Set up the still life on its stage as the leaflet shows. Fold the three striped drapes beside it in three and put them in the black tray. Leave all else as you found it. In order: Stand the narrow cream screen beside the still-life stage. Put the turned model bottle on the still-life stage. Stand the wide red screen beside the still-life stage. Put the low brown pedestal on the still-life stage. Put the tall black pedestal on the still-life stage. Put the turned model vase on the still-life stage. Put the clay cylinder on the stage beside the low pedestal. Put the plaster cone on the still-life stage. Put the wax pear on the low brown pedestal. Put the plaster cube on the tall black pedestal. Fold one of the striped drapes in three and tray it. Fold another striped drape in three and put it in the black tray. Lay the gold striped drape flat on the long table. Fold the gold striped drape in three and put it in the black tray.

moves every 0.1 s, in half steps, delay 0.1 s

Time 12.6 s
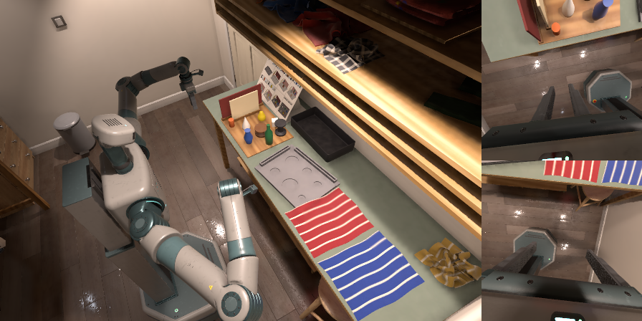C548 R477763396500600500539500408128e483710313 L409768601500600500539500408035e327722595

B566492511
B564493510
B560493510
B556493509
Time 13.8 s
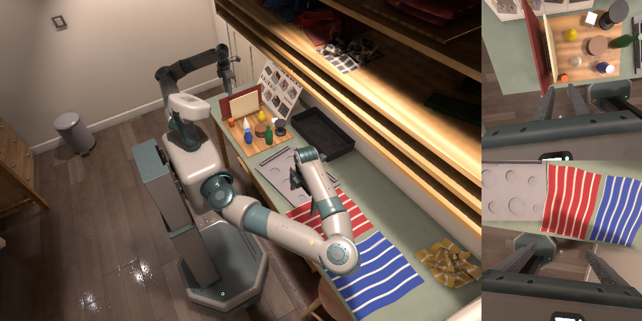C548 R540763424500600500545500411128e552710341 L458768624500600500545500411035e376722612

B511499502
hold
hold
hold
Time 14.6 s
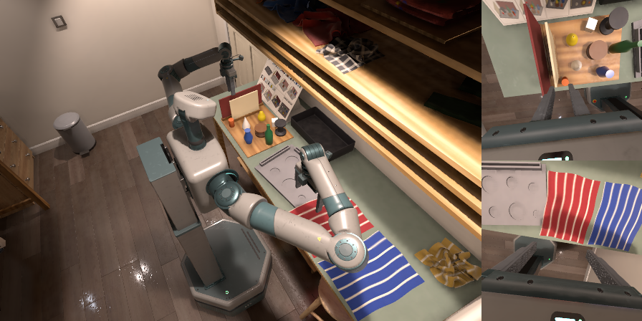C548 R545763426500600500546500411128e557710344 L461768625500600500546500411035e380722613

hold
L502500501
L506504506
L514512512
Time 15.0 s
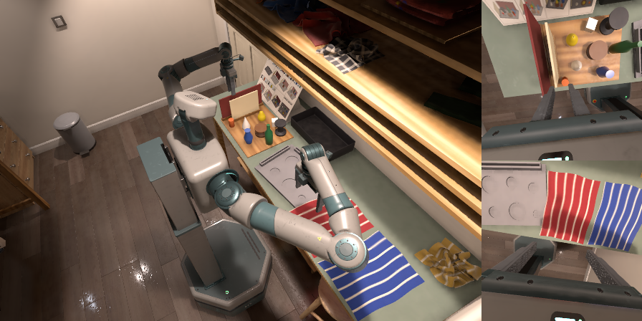C548 R545763426500600500546500411128e557710344 L461768626500600500546500411035e380722613

L521518519
L529526526500502500500
L537532532
L543538538
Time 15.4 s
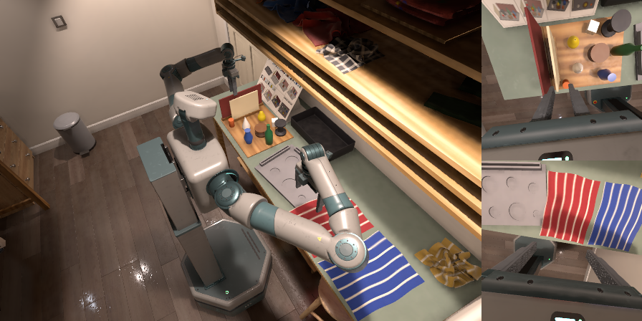C548 R545763426500600500546500411128e557710344 L464770628500600500546500411035e383721614

L544542541
L544548541503502499500
L539552536
L533560528
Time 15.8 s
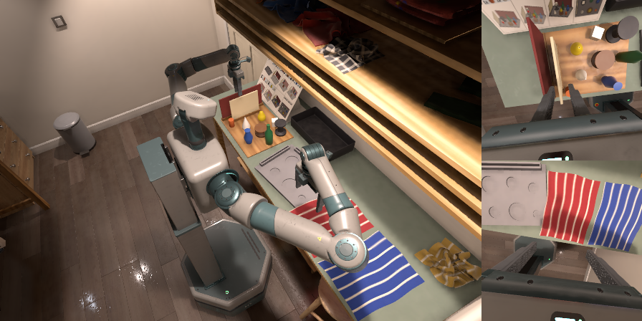C548 R545763426500600500546500411128e557710344 L471777635499600499545499411035e389721616

L523566520
L514572512
L509570505
L503564502
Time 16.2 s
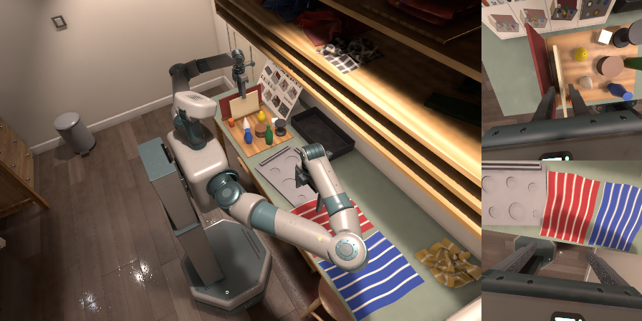C548 R545763426500600500546500411128e557710344 L476787639499600500544500410035e394723617

L502552501
L502538501
L501528498
hold
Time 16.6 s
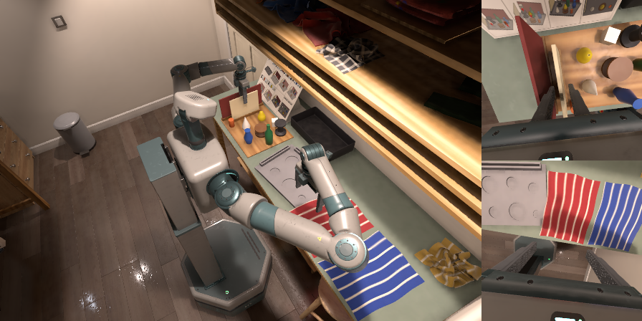C548 R545763426500600500546500411128e557710344 L477797639500600500544500410035e394725617

hold
hold
hold
L498498499500500500464
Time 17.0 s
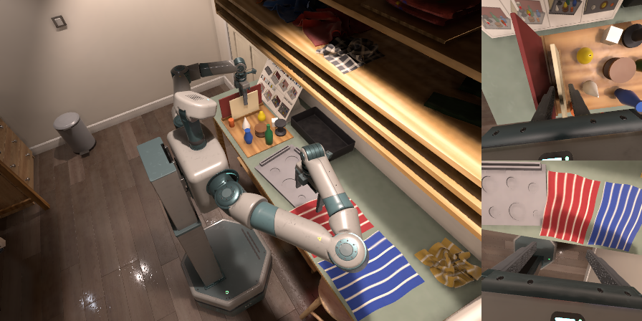C548 R545763426500600500546500411128e557710344 L477799639500600500544500410035e395726617

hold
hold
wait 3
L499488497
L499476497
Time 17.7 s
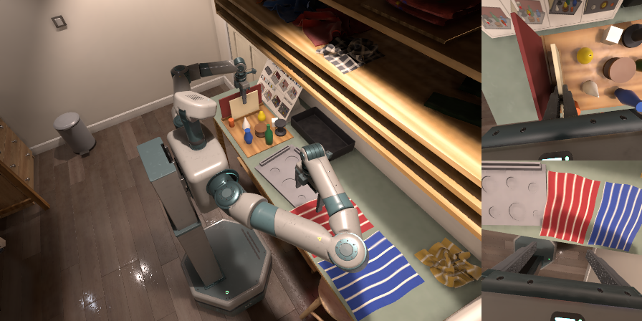C548 R545763426500600500546500411128e557710344 L477799639500600500544500410007e395726617

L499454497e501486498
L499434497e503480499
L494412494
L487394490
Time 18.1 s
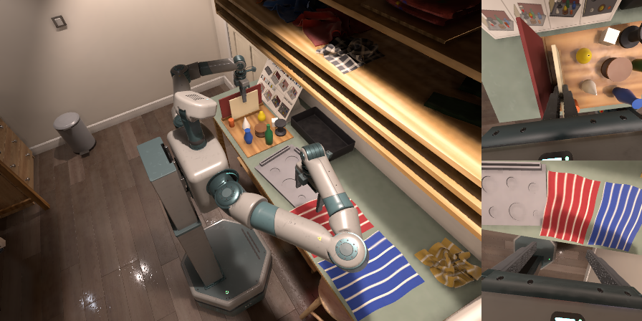C548 R545763427500600500546500411128e557710344 L477792639500600500544500410009e394723617

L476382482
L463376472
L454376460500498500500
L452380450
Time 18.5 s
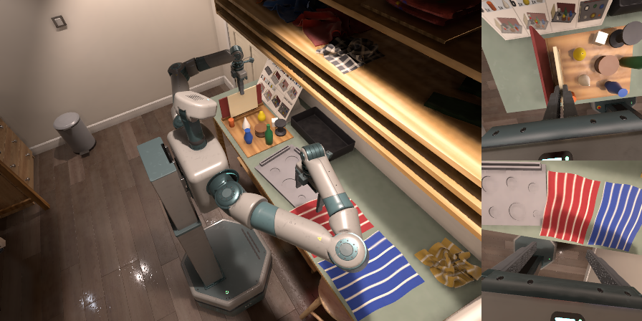C548 R545763427500600500546500411128e557710344 L474777637500600500544500410007e392721617

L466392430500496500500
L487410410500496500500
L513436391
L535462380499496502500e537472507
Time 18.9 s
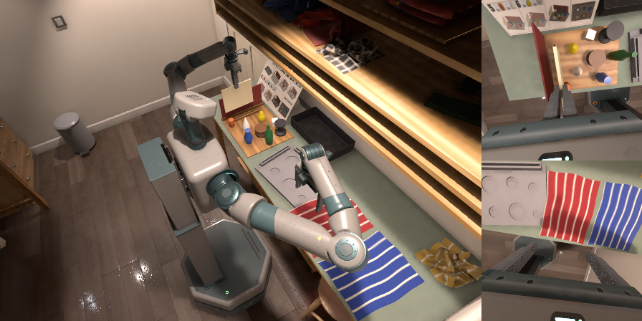C548 R545763426500600500546500411128e557710344 L468760628501600501546500411007e388719615

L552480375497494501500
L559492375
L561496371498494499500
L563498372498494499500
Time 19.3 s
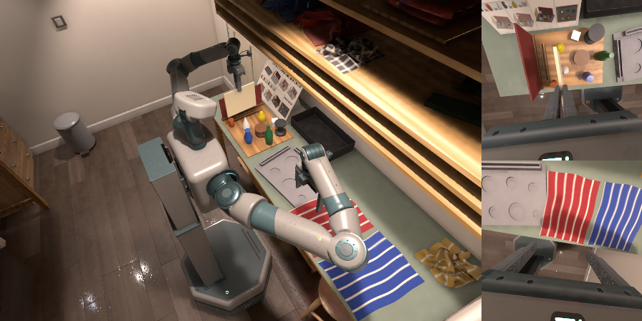C548 R545763426500600500546500411128e557710344 L475755610500600501548501412007e394715617

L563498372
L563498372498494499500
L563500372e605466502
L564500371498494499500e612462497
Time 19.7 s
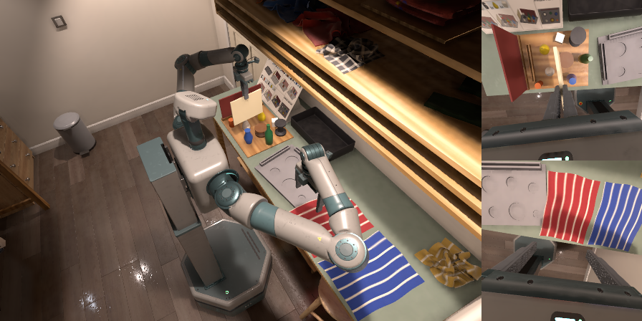C548 R545763426500600500546500411128e557710344 L484755591500600501551501414007e407711618

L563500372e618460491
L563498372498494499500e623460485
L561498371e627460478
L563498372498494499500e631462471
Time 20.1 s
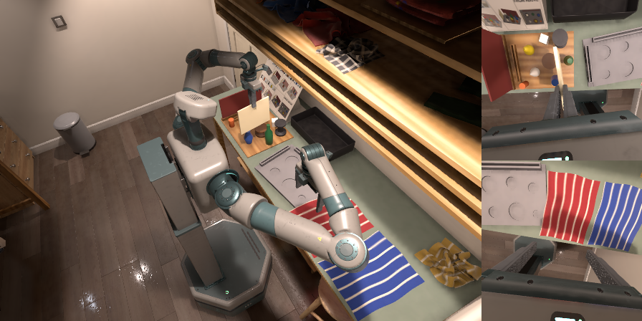C548 R545763426500600500546500411128e557710344 L494755571500600501553501415007e425705617

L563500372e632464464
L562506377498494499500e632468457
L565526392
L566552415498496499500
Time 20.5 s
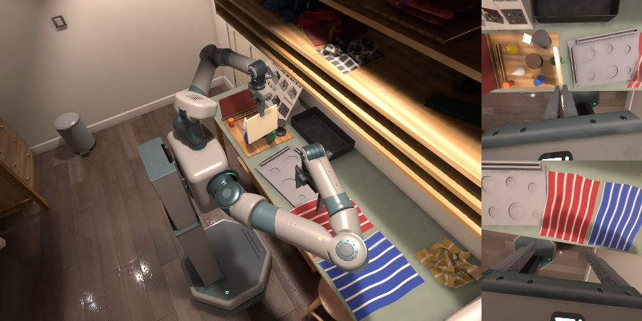C548 R545763426500600500546500411128e557710344 L504755552500600501556500417007e445698612

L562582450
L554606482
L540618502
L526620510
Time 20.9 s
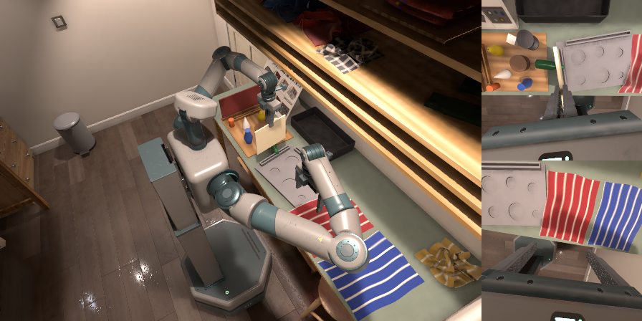C548 R545763426500600500546500411128e557710344 L514766541500600500557500418007e460701607

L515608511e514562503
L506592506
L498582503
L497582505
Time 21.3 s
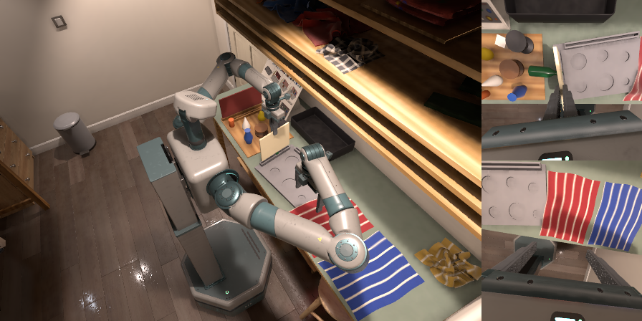C548 R545763426500600500546500411128e557710344 L518779542501600500557499418006e463709607

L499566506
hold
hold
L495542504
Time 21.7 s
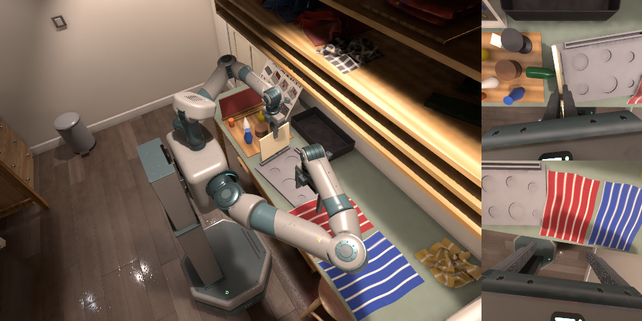C548 R545763426500600500546500411128e558710344 L518785542502600501557500418007e464712607

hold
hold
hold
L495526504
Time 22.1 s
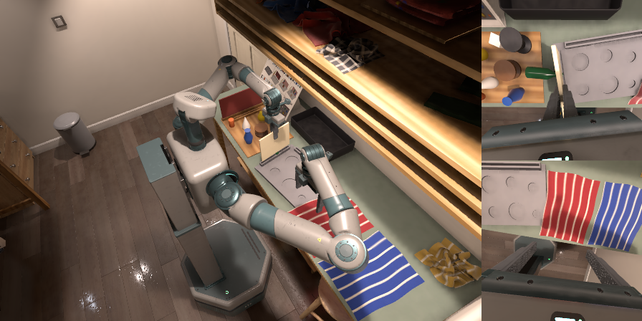C548 R545763426500600500546500411128e558710344 L518786542501600501557500418008e464713607

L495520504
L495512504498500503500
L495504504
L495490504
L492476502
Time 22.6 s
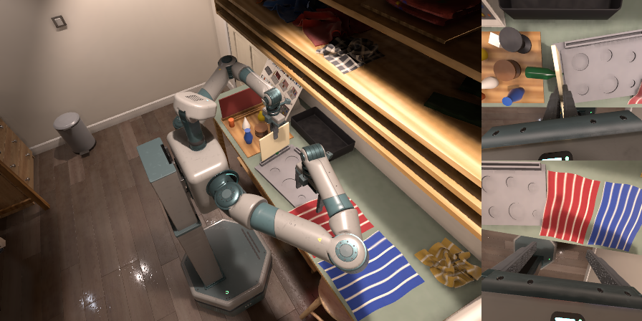C548 R545763426500600500546500411128e557710344 L519786542501600500557500418007e464713607

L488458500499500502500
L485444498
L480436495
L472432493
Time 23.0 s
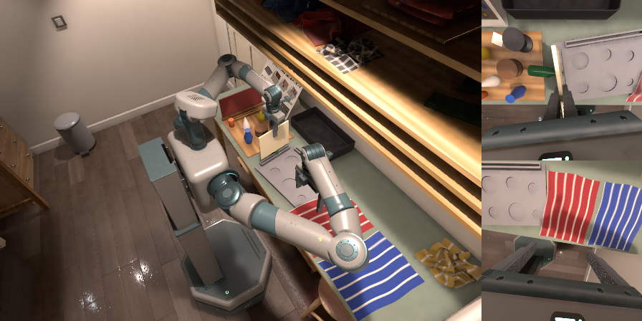C548 R545763426500600500546500411128e557710344 L517782542500600499557500418007e463711608

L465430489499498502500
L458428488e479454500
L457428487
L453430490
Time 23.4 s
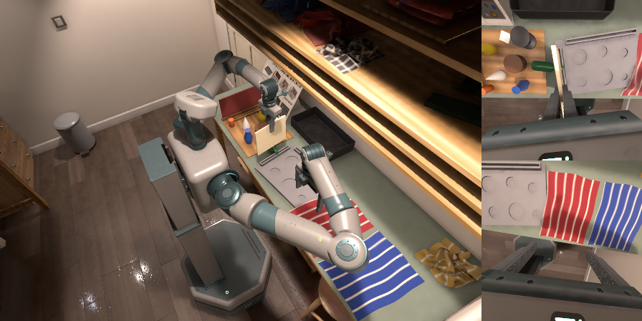C548 R545763426500600500546500411128e557710344 L512770541499600499558500419007e459703608

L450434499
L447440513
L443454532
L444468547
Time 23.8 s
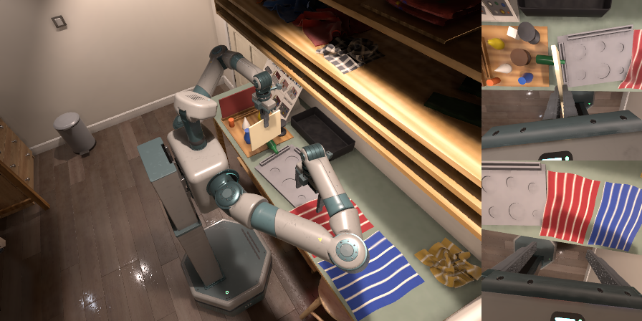C548 R545763426500600500546500411128e557710344 L506761541499600499558500419007e455698609

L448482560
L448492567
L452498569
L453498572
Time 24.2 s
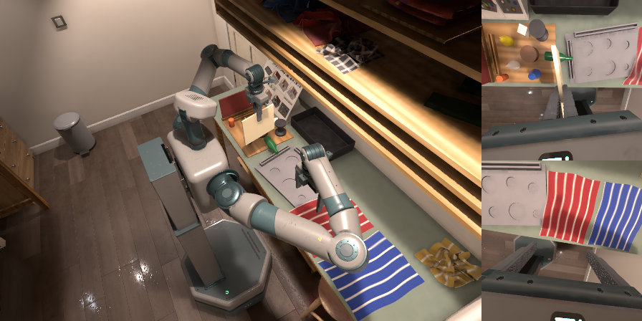C548 R545763426500600500546500411128e557710344 L498757549499600499558499418007e442699613

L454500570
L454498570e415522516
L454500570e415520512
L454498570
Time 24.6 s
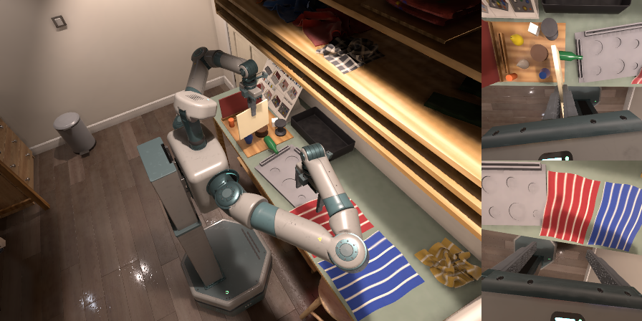C548 R545763426500600500546500411128e557710344 L491757560499600499558499419007e429703616

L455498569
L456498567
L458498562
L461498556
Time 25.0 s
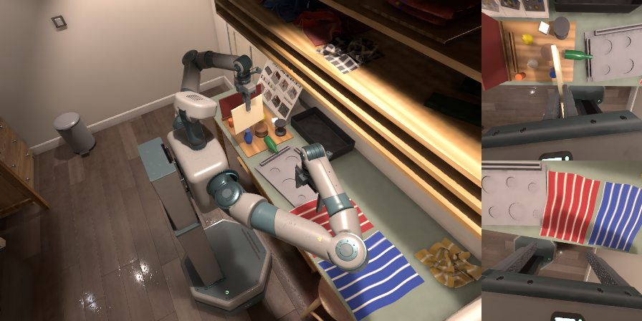C548 R545763426500600500546500411128e557710344 L484757571499600499558499418007e415707618

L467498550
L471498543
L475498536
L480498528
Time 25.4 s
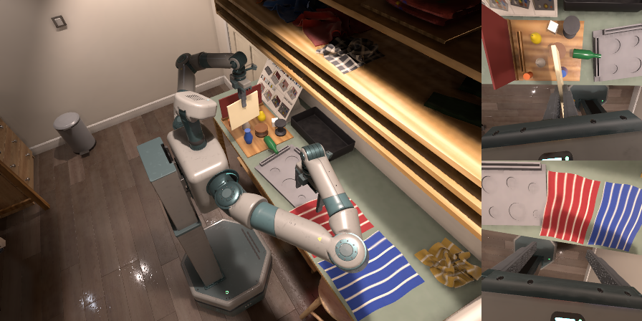C548 R545763426500600500546500411128e557710344 L479757580499600499558500419007e406710618

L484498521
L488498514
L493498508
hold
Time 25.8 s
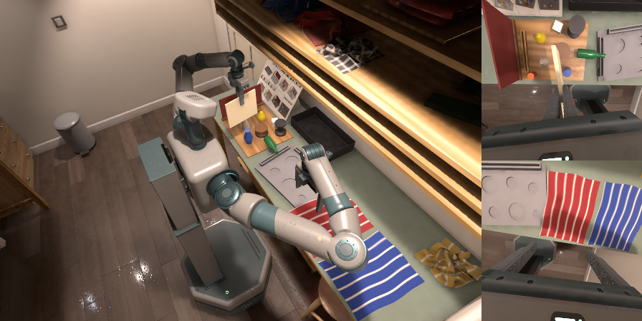C548 R545763426500600500546500411128e557710344 L476757584499600499558500419007e402712618

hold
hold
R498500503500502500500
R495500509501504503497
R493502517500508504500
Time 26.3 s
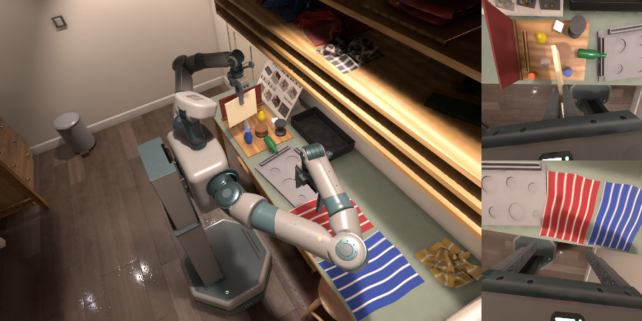C548 R545763426500600500546500411128e558710344 L476757584499600499558500419007e402712618

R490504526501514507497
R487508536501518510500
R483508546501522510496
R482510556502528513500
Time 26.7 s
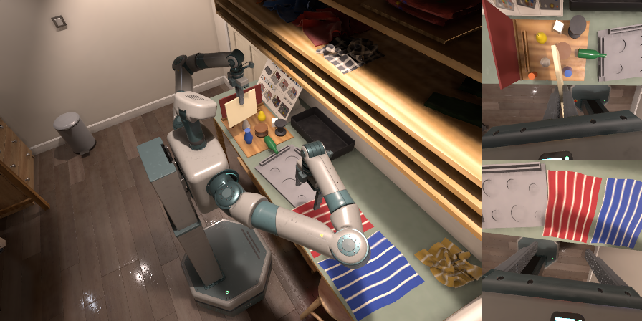C548 R544764430497600500540501408122e560710347 L476757584499600499558500419007e402712618

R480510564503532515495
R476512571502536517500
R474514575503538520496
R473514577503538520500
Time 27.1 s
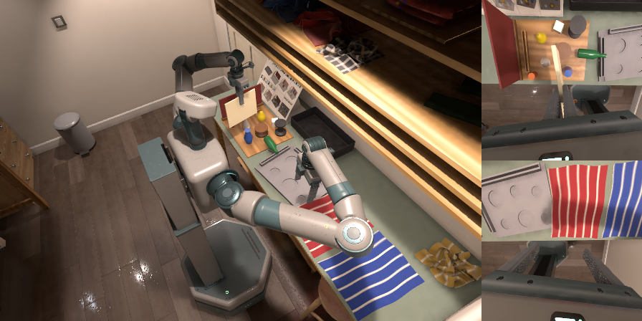C548 R541765440490599502525505403113e565709356 L476757584499600499558500419007e402712618

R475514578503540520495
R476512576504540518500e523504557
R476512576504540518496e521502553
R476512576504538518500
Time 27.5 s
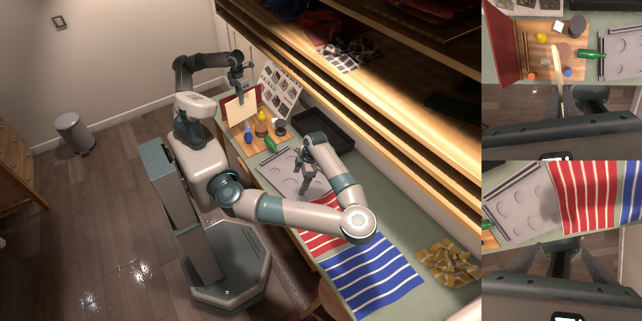C548 R537768452480598506503507400104e569710365 L476757585499600499558500419007e402712618

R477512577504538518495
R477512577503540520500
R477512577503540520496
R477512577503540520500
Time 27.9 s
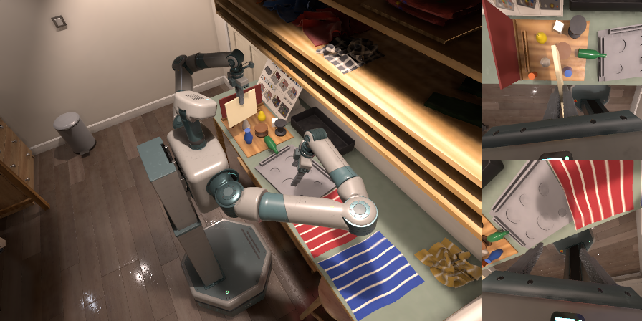C548 R534770464472595512482507402095e573711374 L476757585499600499558500419007e401712618

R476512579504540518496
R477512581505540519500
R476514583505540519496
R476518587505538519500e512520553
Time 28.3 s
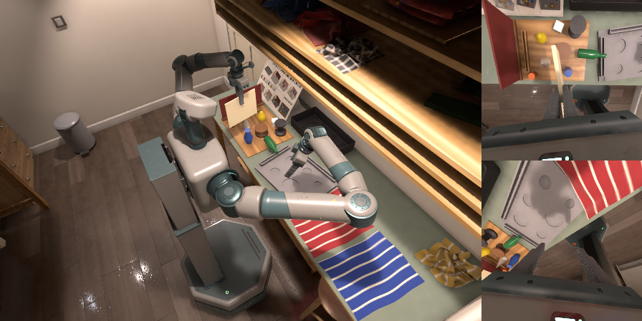C548 R531772477466592520460505408087e575713381 L476757585499600499558500419007e401712618

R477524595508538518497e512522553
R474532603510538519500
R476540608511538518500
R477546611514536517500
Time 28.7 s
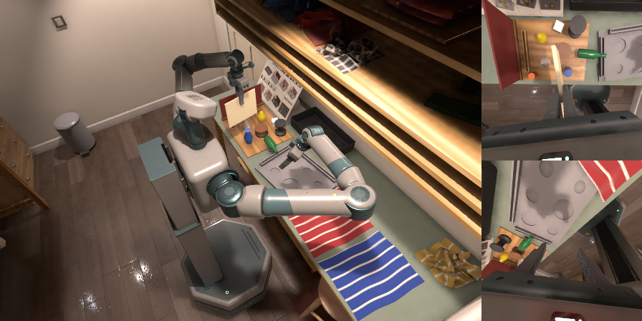C548 R527776492462587530442502419080e577716390 L476757585499600499558500419007e401712618

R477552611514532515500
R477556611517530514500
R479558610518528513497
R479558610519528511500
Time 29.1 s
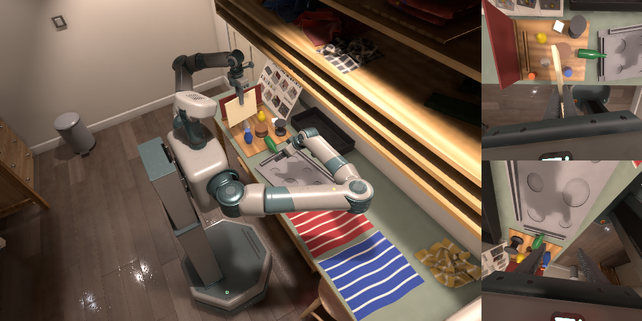C548 R524784509461582542428501431080e578724401 L476757585499600499558500419007e401712618

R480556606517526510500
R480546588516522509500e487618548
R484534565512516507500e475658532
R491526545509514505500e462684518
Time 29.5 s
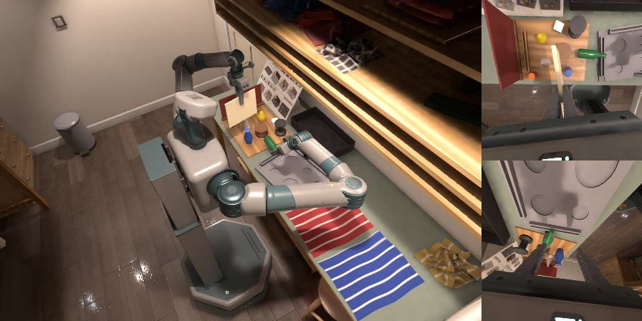C548 R521792526463575554419502442077e578735411 L476757585499600499558500419007e401712618

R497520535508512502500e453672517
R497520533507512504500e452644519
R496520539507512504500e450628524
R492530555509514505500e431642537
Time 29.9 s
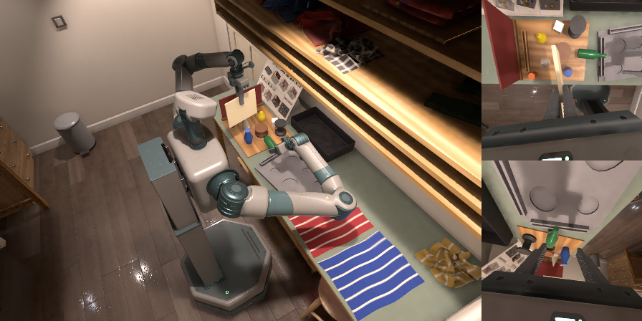C548 R520797534465572560415502448077e570766415 L476757585499600499558500419007e402712618

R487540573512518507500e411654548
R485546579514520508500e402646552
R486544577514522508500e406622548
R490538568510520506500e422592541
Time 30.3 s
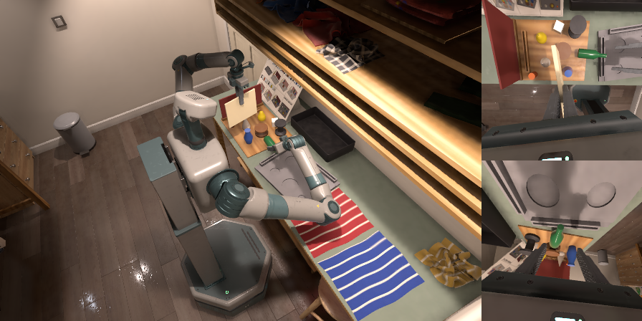C548 R518802543467567566411501454077e561784421 L476757585499600499558500419007e402712618

R489530556509516505500e436568535
R493522542507512504500e453548526
R495514529505508503500e467532518
hold
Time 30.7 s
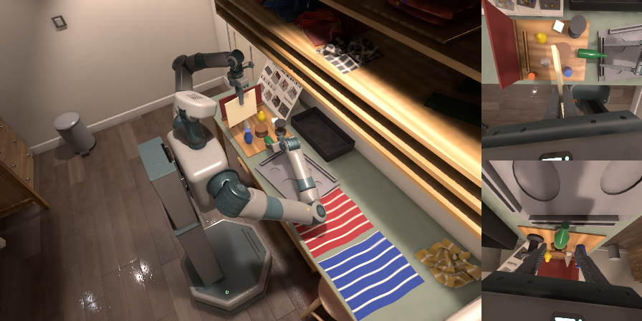C548 R517807553471563572407500462077e550796427 L476757585499600499558500419007e402712618

hold
hold
hold
R497500501e491508504
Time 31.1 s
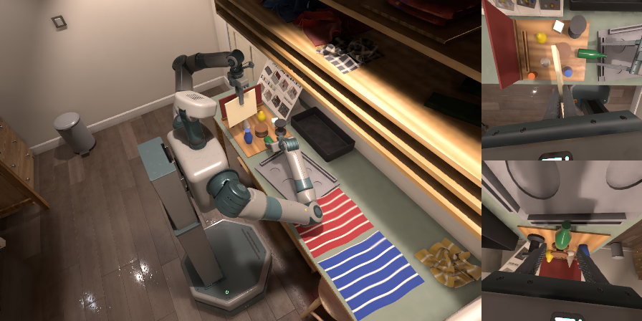C548 R517809555472562573407500464077e547798428 L476757585499600499558500419007e402712618

R496504503e483516506
R495510504e474524510
R496516507e468528512
R493522512e457536515
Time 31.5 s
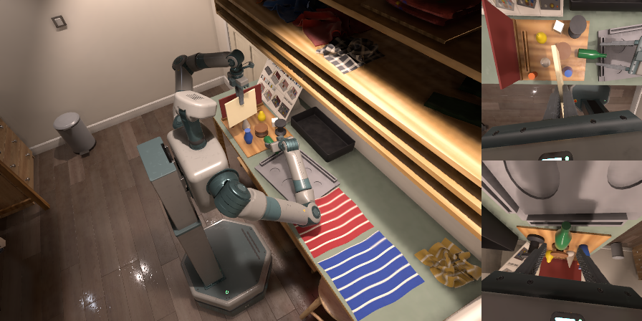C548 R516810556472562573407500464077e545800429 L476757585499600499558500419007e402712618

R491528516e447540521
R490532517e439544523
R491534520e433546524
R490536522e430544527
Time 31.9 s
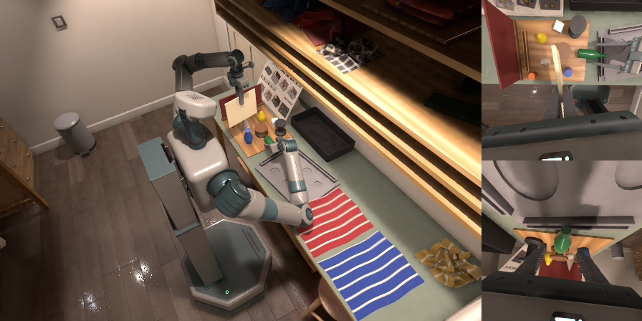C548 R515814559471562573407500464077e538806431 L476757585499600499558500419007e402712618

R489534524e431540528
R489532524e444528526
R489530524e460518521
R486526522e472512517
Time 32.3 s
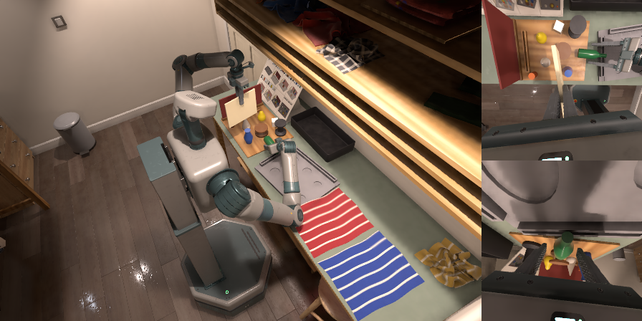C548 R515819563472562573407500464077e528812435 L476757585499600499558500419007e402712618

R478528519e478512515
R501500498500500500500
hold
hold
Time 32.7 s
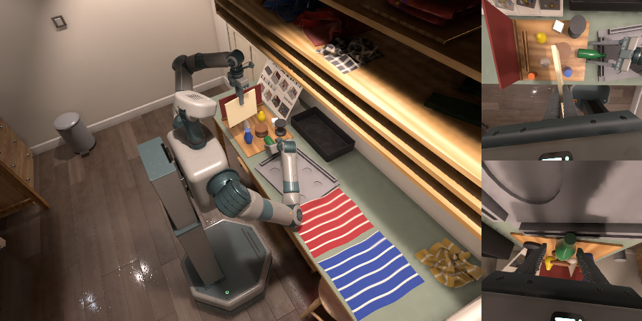C548 R515820563473562574406501465077e527812436 L476757584499600499558500419007e402712618

hold
hold
R500500500500500500500e507496499
Re516490495 L501496498
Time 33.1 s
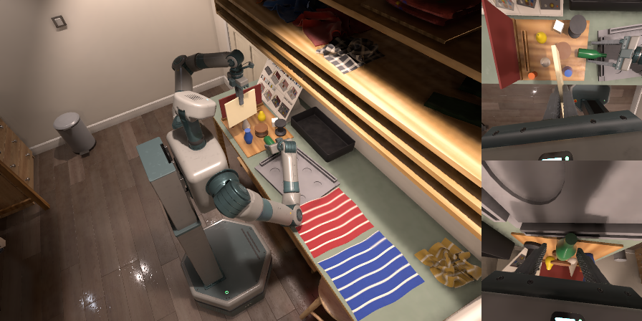C548 R516820563473562574406501465077e527812436 L476757584499600499558500418007e402712618

R501498498e526484494
Re527482492
hold
hold
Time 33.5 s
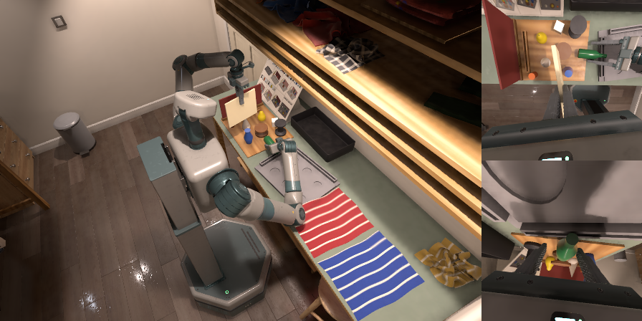C548 R516820564473562574406501465077e530811435 L476757585499600499558500419007e402712618

hold
hold
R499498497500500500493
hold
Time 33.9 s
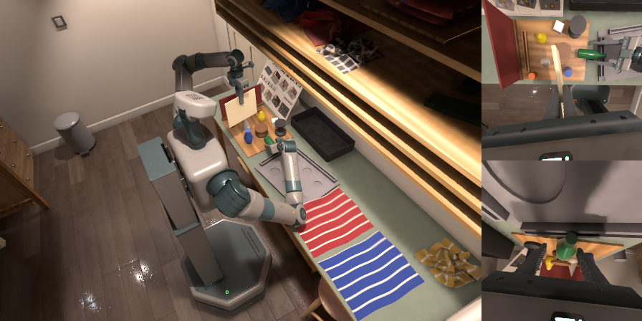C548 R516820563473562574407501465077e531810435 L476757585499600499558500419007e402712618

R499498497500500500493
hold
R499498497500500500493
hold
